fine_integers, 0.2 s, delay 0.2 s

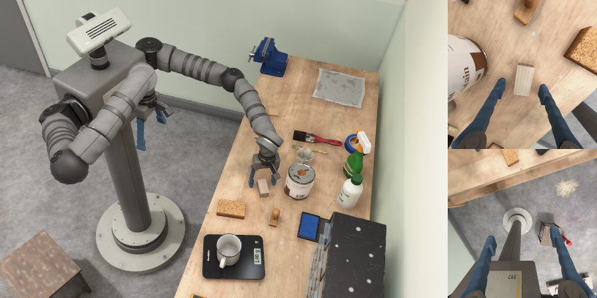R 327 -94 324, 0 0 -100, 16 -99 0, 124. L 673 139 35, 0 0 -100, -75 -66 0, 78. Camera 1019 -750 1344, -33 55 -76, 84 55 3
32697,-9390,32410,-31300,-2479,10,12400,67263,13871,3538,28625,-12867,14,7756

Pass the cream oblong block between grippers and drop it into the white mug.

32702,-9381,32414,-31297,-2482,8,12400,67261,13872,2138,28636,-12856,49,7756
